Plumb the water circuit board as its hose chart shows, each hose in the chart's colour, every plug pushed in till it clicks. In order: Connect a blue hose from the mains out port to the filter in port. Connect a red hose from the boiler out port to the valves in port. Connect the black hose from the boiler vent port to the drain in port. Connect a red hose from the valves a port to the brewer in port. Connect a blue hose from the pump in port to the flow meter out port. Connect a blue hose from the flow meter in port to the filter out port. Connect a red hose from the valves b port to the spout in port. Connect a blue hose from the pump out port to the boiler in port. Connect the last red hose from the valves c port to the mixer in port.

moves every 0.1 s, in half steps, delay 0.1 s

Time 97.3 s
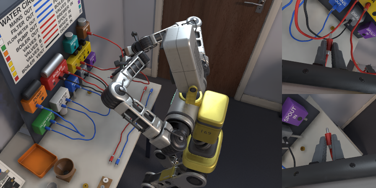C549 R475779568437573528568533566013e575732582 L468759511436573523500470595013e479707431

R443516492489470509500 L438490589516524499500
R441518490489470509500 L434494585516524499500
R435520491488470507500 L430502581516522499500
R431524493488472507500e447492494 L427508577516522497500
R427524493490474505500e437494490 L426516565514522497500
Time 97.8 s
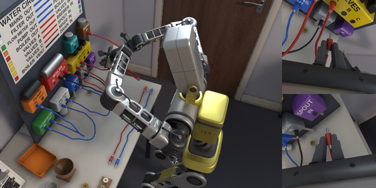C549 R457784566427568499542545579013e566733582 L449758537446569547520456588013e475719439

R429524493492478505500 L430522553512520497500
R439520494494484502500 L442524536510514499500
R456516497496490502500 L458520523506510500500
R476508498 L477512510
R492504499500498500500
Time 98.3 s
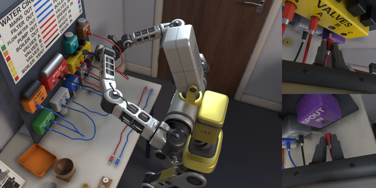C549 R443789565426566487530550581013e554736580 L436763546453566558530450581013e474729443

hold
hold
hold
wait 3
R492498505500500498500 L490500503500502500500
R484498507498498496500 L482498505500504498500
